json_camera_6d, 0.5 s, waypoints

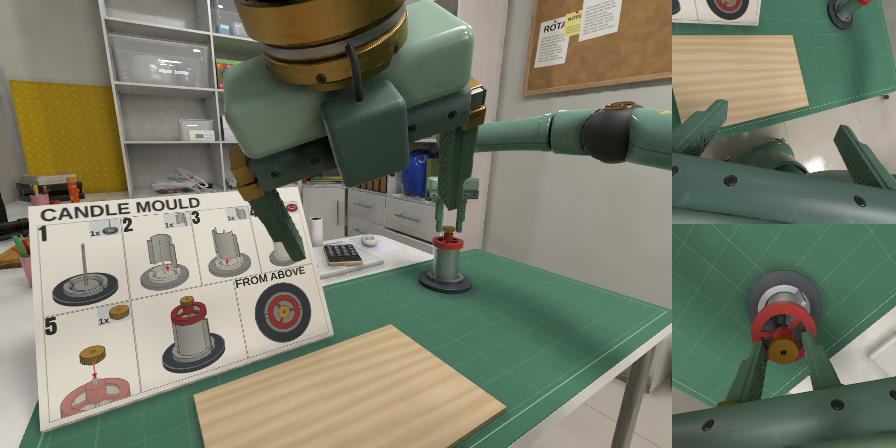R 278 7 799, 1 97 25, -100 -1 8, 37. L 26 -6 238, 22 61 77, 95 -32 -1, 110. Camera 1105, 0 -97 -24
{"right": {"position": [0.278, 0.007, 0.799], "rotation": [-0.078, 0.245, -0.966, -0.997, -0.010, 0.078], "gripper": 0.037}, "left": {"position": [0.026, -0.006, 0.238], "rotation": [-0.234, -0.728, 0.644, 0.948, -0.318, -0.015], "gripper": 0.110}}

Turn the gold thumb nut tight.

{"right": {"position": [0.278, 0.008, 0.799], "rotation": [-0.891, 0.115, -0.438, -0.453, -0.217, 0.865], "gripper": 0.000}, "left": {"position": [0.026, -0.006, 0.239], "rotation": [-0.235, -0.728, 0.644, 0.948, -0.318, -0.015], "gripper": 0.110}}
